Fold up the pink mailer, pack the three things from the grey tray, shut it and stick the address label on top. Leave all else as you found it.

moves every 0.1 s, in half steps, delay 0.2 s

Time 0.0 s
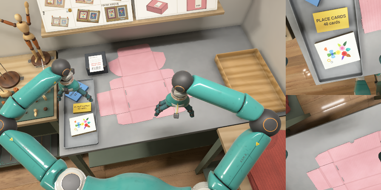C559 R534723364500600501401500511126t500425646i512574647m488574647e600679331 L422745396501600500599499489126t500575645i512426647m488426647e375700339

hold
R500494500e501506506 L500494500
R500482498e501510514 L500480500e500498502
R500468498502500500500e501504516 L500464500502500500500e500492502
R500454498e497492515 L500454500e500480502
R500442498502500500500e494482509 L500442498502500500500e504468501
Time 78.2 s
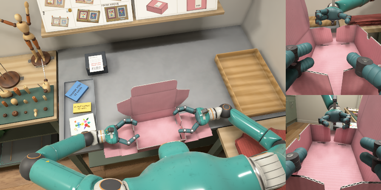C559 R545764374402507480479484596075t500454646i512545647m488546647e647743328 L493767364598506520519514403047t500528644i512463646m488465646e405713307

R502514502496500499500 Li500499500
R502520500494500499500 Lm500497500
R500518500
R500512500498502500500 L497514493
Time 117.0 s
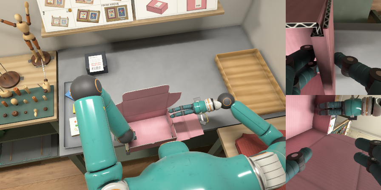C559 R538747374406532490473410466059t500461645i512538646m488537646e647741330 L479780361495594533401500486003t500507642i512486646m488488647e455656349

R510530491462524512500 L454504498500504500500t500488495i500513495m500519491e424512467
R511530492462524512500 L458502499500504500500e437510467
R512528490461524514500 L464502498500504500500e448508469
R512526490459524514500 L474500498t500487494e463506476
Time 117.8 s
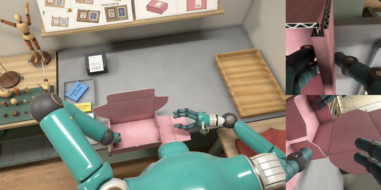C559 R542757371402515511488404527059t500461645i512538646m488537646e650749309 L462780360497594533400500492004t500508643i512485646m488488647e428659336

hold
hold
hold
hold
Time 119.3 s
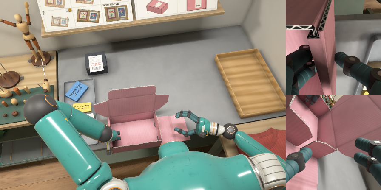C559 R544761370404512527506417556059t500461645i512538646m488537646e652748300 L462774360500595531400503491009t500510644i512483646m488484647e425654331

R503512492472520512500 L520462513486494471500t500517501i500490500e483484467
R503516480468522511500 L535472520488490464500m500493500e472510473
R504522464464524512500 L551480525489488458500t500504501e455546476
R507532446461526514500 L559492524489488456500e446574481
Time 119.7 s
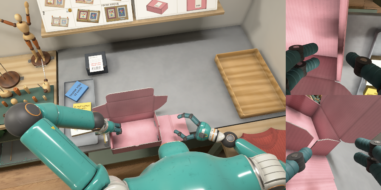C559 R545763369409511539523434572059t500461645i512538646m488537646e654746297 L465762362517596522403521486041t500529645i512470646m488471647e420646320

R507536434459526514500 L561500526493488456500e455588491
R507538430459526514500 L559516526496488463500
R507540430459528514500 L555538523499490469500
R507538430461528514500e482508414 L545560520502494478500
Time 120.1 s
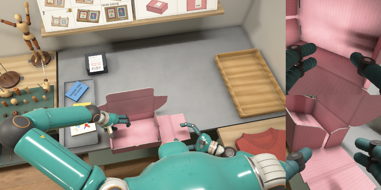C559 R547769358416517552542460581059t500461645i512538646m488537646e660740295 L478759368545587519416549476047t500533646i512469646m488469647e411660316

R505536432463526514500 L532574515502496486500
R505530444470520511500 L519572507
R505522460476514508500 L508564501500498498500
R503512480487508504500 L502548500
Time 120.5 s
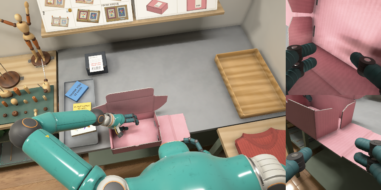C559 R549778343426526562562489578059t500461645i512538646m488537646e657740277 L488770373558578522427562472047t500533646i512469646m488469647e411675323

R499504494496502501500 L500536500
L500522500e506510511
L500520498t500506501
Lt500510502
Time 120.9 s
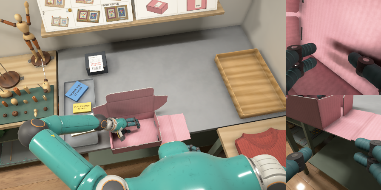C559 R549781338429530564567500574059t500461645i512538646m488537646e656740271 L488780373559578523428563471042t500528644i512469646m488469647e412683326

Lt500514504
L504510499t500516504
Lt500518504
Lt500520504
Lt500522505
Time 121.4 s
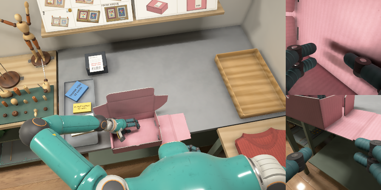C559 R549781338429530564567500574059t500461645i512538646m488537646e656740272 L488781373558578523428563471037t500523642i512469646m488469647e413683327

Lt500523505
R499498504 Lt500525504
Lt500525504
Lt500527504
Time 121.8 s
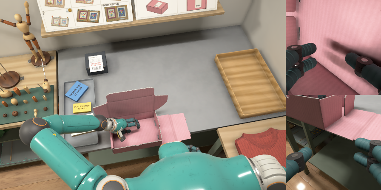C559 R549781338429530564567500574059t500461645i512538646m488537646e656740272 L488781374558578523428563471040t500526643i512469646m488469647e413683327

Lt500528503
Lt500529503
R499510504 Lt500529502
R501528504 Lt500530502
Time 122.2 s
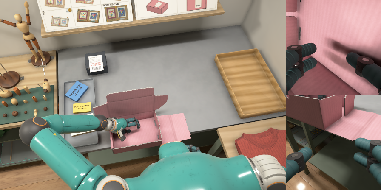C559 R549781338429530564567500574059t500461645i512538646m488537646e656740272 L489781374558578523427563471041t500527644i512469646m488469647e413682327

R499540504
R497544506e458520448 Lt500530502
R492544509502498502500e428526423 Lt500530502
R494544513500500500500e426528435
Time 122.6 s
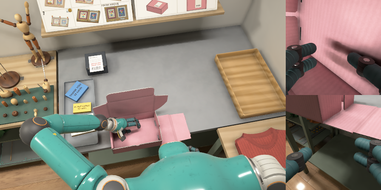C559 R549787338429530564567500575059t500461645i512538646m488537646e653742268 L489780374558578523428563471042t500528644i512469646m488469647e413682327

R491534527e484526522 Lt500531502
R489518541e532520586
R492510549e542514602
R492500549 Lt500531502
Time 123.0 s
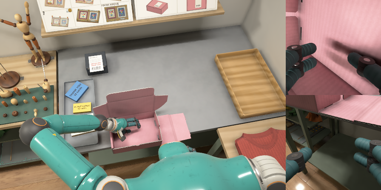C559 R547795342429530564567500574059t500461645i512538646m488537646e642748260 L489780374558578524428563472043t500529644i512469646m488469647e414682327

R491490543
R492480533500498498500 Lt500531501
R497468520505494497500 Lt500532501
R500460510511490494500
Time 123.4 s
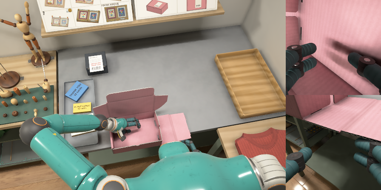C559 R545794352429530564567500574059t500461645i512538646m488537646e648750280 L489780374558578523428563471043t500529644i512469646m488469647e414682327

R503464507522482491500i500500501
R503470507528476488500
R503476507531474487500
R500478510531472485500
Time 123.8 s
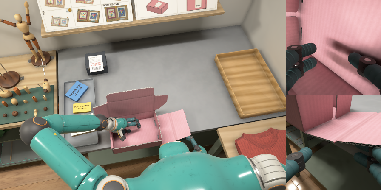C559 R546787354424527559558487580059t500461645i512537647m488537646e654747289 L489780374558578523428563472044t500530644i512469646m488469647e414682327

R501482508531472485500
R500482510533474485500
R501488508531474485500i500502500
R498484512531472487500
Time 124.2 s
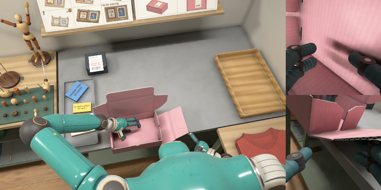C559 R546782355415522549539463584059t500461645i512537647m488537646e654746287 L489780374558578523428563471044t500530644i512469646m488469647e413682327

R496484513531472487500
R493484515531474487500
R491484517531474485500
R491482519531474485500i500502499
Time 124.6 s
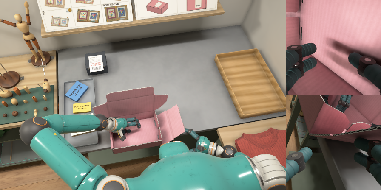C559 R546779357409521536517440578059t500461645i512537647m488537646e650749283 L489780374558578523428563472044t500530644i512469646m488469647e414682327

R490482521531474485500
R490484521531474487500i500503500
R489484518531472487500e507492558
R485482520531472485500 Lt500531501
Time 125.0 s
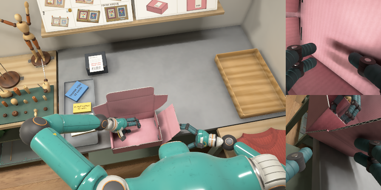C559 R544775360406524523495422563059t500461645i512537646m488537646e652749293 L489780374558578523428563472044t500530644i512469646m488469647e414682327

R481482519531474485500
R478482521531474485500
R478482521531474485500
R478482521531474485500
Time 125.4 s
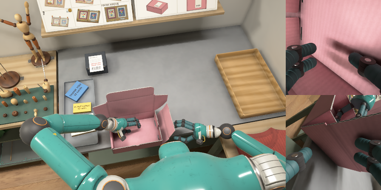C559 R541771363405530510476411540059t500461645i512537646m488537646e652747306 L489780374558578523428563472044t500530644i512469646m488469647e414682327

R474482520531472485500
R466482519529472485500
R458484519529474486500 Lt500530501
R450486518529476485500i500503501
